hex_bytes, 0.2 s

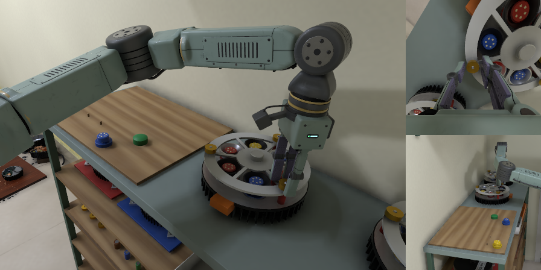R 181 334 423, 0 100 0, -8 0 100, 35. Base. Camera 433, 3 50 86, 100 -7 0

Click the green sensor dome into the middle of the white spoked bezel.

82181A7468017FF7AC950800800800
